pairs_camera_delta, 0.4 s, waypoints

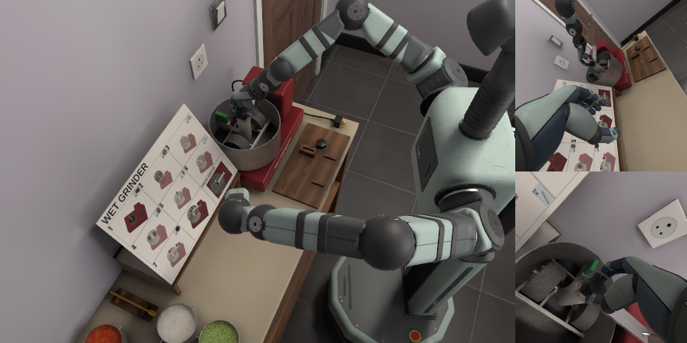R -46 -191 1379, 4 55 83, -84 -43 32, 28, tips 12 19 104, 22 58 105, 7 60 105, -8 36 47. L -35 104 1059, 3 55 84, 9 83 -55, 45, tips 12 -11 104, 18 -68 106, 3 -68 105, -10 -69 102. Base. Camera 2085, -4 -55 -83

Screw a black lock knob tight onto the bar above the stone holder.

R: position x=+0 y=+0 z=+0 rotation rx=+0.1 ry=+0.5 rz=+0.6 grip=-12 thumb thumb_x=-1 thumb_y=+0 thumb_z=+0 index index_x=+0 index_y=+0 index_z=+0 middle middle_x=+1 middle_y=+0 middle_z=+0 ring ring_x=+0 ring_y=+0 ring_z=+0 | L: position x=+0 y=+0 z=+0 thumb thumb_x=+0 thumb_y=+0 thumb_z=+0 index index_x=+0 index_y=+0 index_z=+0 middle middle_x=+1 middle_y=+0 middle_z=+0 ring ring_x=+0 ring_y=+0 ring_z=+0 | base forward=+0 left=+0 turn_left=+0.0
